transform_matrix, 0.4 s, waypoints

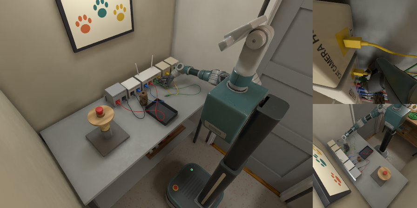R 690 -214 43, 59 81 -3, -12 5 -99, 1, tips 12 34 125, 16 56 127, 7 44 65, -10 43 58, -22 41 53. Base. Camera -91 598 961, 48 -49 -73, -70 -71 2
matrix: 0.800 -0.121 0.588 0.690 -0.587 0.048 0.808 -0.214 -0.126 -0.991 -0.033 0.043; gripper: 0.001; thumb: 0.012 0.034 0.125; index: 0.016 0.056 0.127; middle: 0.007 0.044 0.065; ring: -0.010 0.043 0.058; little: -0.022 0.041 0.053
base: 0.000 0.000 0.000

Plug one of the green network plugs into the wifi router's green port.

matrix: 0.799 -0.120 0.589 0.690 -0.588 0.048 0.808 -0.214 -0.125 -0.992 -0.032 0.043; gripper: 0.000; thumb: 0.016 0.046 0.122; index: 0.018 0.043 0.123; middle: 0.007 0.045 0.064; ring: -0.010 0.043 0.057; little: -0.021 0.041 0.052
base: 0.000 0.001 0.001
